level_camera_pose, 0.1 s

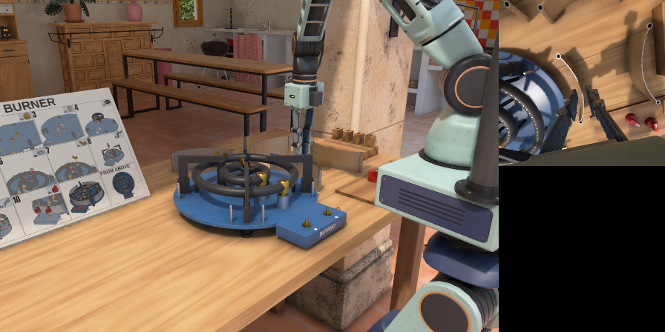R 146 370 1159, 0 100 0, 73 0 68, 22. Base. Camera 462, 0 34 94, 100 0 0
R536592540500600500573500568022 B500500500

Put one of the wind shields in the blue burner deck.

R536595540500600500573500568022
